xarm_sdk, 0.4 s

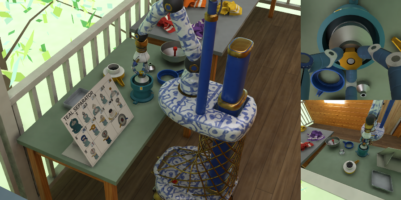R 390 -2 914, 0 0 -100, 94 -34 0, 26, tips 0 -21 146, 19 8 145, -19 12 145. Base. Camera -616 1555 2242, 40 -66 -64, -85 -52 1
arm.set_servo_cartesian([390.1, -2.4, 914.0, -179.8, -0.2, 69.9])
arm.set_gripper_position(157)
arm.move_thumb(0.0, -20.7, 145.6)
arm.move_index(19.1, 8.1, 145.1)
arm.move_middle(-18.5, 11.7, 145.4)
base.move(0.0, 0.0, 0.0)

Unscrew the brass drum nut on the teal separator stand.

arm.set_servo_cartesian([388.5, -6.5, 914.4, -179.9, -0.2, 120.4])
arm.set_gripper_position(152)
arm.move_thumb(0.0, 14.8, 121.9)
arm.move_index(-21.8, -10.9, 111.1)
arm.move_middle(19.4, -14.2, 110.4)
base.move(0.2, 0.0, 0.0)
